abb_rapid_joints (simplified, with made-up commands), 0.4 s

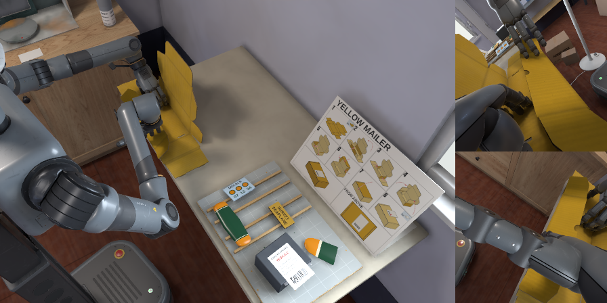R joints 28 14 -54 106 30 -99 -2, 411 23 917, -13 -46 -88, 32 82 -47, 96, tips 123 0 31, 33 143 96, 6 153 101, -22 145 96. L joints 33 42 -28 67 89 -81 -88, 568 271 867, 4 -3 -100, 10 99 -2, 96, tips 16 9 122, 29 -106 123, 6 -106 125, -18 -107 121. Torso joints 757. Base. Camera 22 -731 2019, 41 42 -81, 71 -70 0
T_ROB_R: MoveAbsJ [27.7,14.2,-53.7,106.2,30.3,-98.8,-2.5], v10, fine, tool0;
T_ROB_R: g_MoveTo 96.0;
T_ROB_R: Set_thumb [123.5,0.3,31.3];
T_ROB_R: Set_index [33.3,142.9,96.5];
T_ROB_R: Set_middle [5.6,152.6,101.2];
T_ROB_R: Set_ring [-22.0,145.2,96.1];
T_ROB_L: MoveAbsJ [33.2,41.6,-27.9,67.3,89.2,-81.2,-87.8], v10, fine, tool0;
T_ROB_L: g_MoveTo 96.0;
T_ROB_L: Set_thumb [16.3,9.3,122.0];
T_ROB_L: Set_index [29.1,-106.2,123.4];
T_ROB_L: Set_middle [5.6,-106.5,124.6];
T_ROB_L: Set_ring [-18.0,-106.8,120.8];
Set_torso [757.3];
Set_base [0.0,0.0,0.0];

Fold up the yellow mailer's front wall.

T_ROB_R: MoveAbsJ [29.7,12.4,-53.7,101.1,32.1,-100.2,-2.5], v60, fine, tool0;
T_ROB_R: Set_thumb [123.5,0.3,31.4];
T_ROB_R: Set_index [33.6,142.9,96.5];
T_ROB_R: Set_middle [5.6,153.0,101.0];
T_ROB_R: Set_ring [-22.2,145.1,95.1];
T_ROB_L: MoveAbsJ [34.5,40.4,-29.9,64.4,87.4,-81.1,-88.3], v30, fine, tool0;
T_ROB_L: g_MoveTo 84.2;
T_ROB_L: Set_thumb [16.4,7.9,122.5];
T_ROB_L: Set_index [28.7,-106.3,123.7];
T_ROB_L: Set_middle [5.6,-100.5,127.1];
T_ROB_L: Set_ring [-17.7,-106.9,120.8];
Set_torso [755.5];
